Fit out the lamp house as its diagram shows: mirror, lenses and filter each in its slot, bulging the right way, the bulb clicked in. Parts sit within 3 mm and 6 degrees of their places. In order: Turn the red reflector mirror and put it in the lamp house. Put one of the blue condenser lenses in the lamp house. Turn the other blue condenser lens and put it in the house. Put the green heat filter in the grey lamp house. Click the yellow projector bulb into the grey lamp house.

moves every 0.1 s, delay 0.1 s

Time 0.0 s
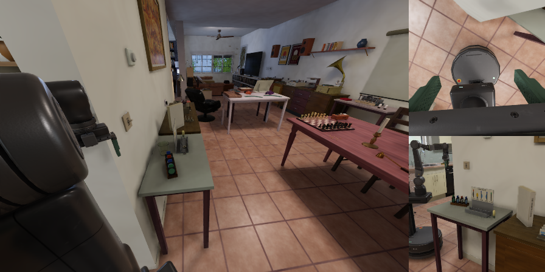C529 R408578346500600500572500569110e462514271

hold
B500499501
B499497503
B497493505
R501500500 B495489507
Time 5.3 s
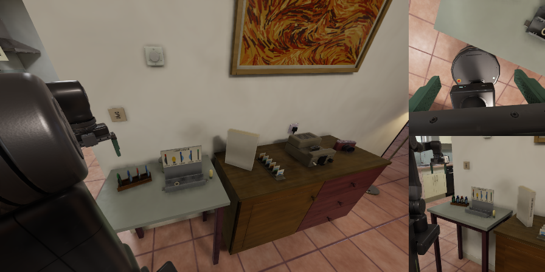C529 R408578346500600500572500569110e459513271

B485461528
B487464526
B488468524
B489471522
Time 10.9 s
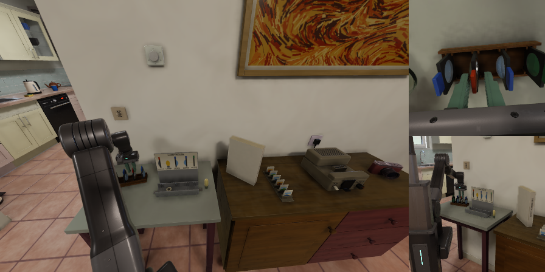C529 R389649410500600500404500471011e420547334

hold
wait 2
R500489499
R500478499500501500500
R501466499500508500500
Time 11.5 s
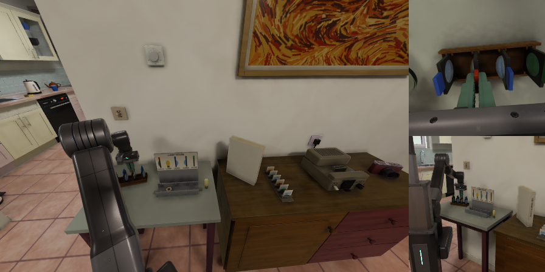C529 R389647410500600500404500471005e421546333

R502459499500518500500
R504461497500530500500
R507468496500540500500
R511474494500544500500
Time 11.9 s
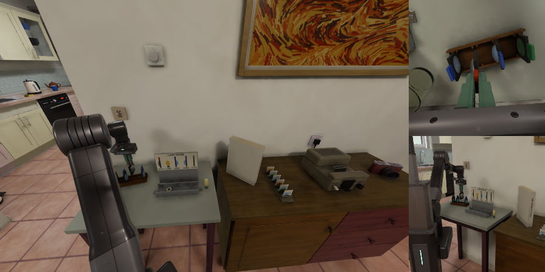C529 R390632410500600500400500497005e424541329

R515477493500544500500
R519482490500544500500
R522487489500545500500
R524491488500545500500
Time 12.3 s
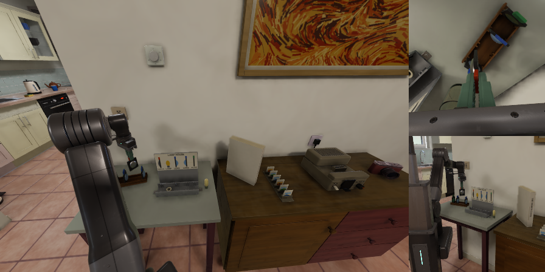C529 R396623407500600500419500559005e429536325

R525494488500545500500
R525497488500544500500
R525499488500544500500
R525499488500545500500
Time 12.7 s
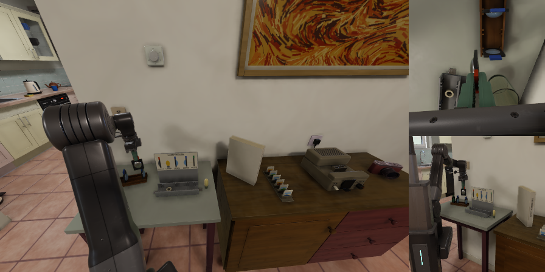C529 R408620402500600500481500598005e436529319

R525499487499545500500
R526499487500544500500
R526499487500544499500
R525500487500544499500
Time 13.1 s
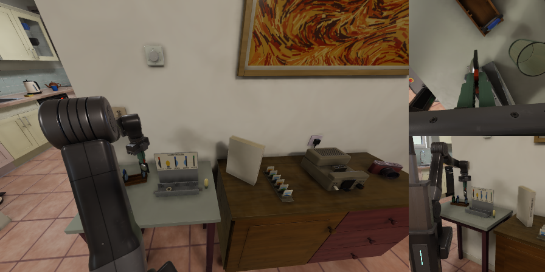C529 R417620398499600500539500592005e441526315

R525501488500545500500
R525505488500545500500
R525510488500543500500
R524523488500536500500
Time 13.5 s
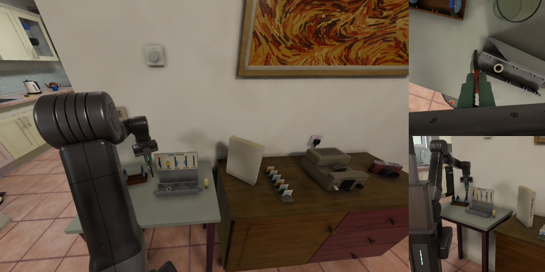C529 R430622393500600500591500541005e447523310

R522534488500527500500
R514535492500515500500
R506528496
R501516498
